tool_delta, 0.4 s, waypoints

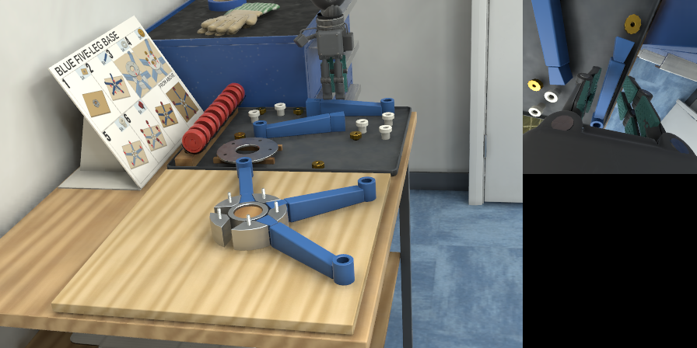R 117 582 1713, 1 100 0, 23 0 97, 40. Base. Camera 657, -4 42 91, 99 10 0

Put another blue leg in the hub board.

R500505540501501500500 B500500500
